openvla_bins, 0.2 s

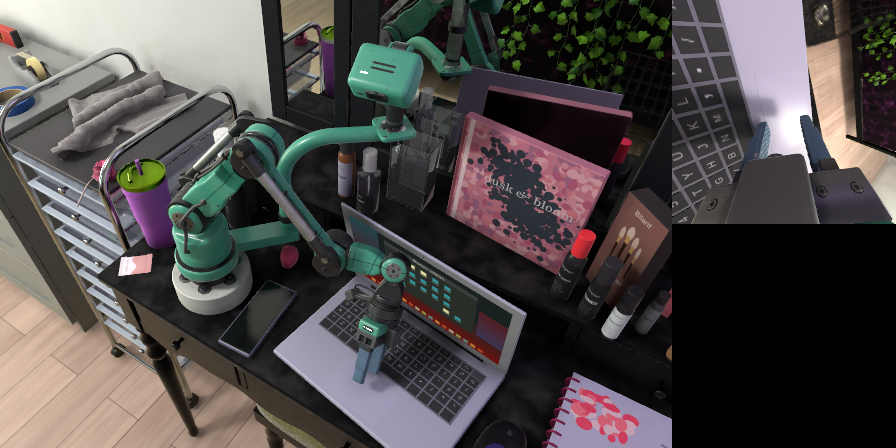R 50 235 850, -23 94 25, -55 8 -83, 35. Camera 807, 0 -70 -71

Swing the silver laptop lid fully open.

125 130 127 127 127 129 122
